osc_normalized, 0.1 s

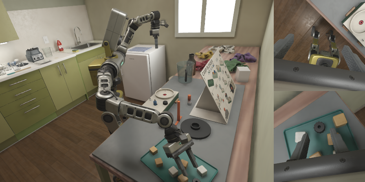R 482 -704 1017, 40 -48 -78, -77 -63 0, 48. L 376 145 1311, 0 0 -100, 0 -100 0, 110. Base. Camera 383 -1108 1589, -15 87 -47, 99 10 -12

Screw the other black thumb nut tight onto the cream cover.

[0.002, -0.019, -0.014, -0.005, -0.002, 0.000, 0.14, 0.000, 0.000, 0.000, 0.000, 0.000, 0.000, -1.00, 0.000, 0.000, 0.000]
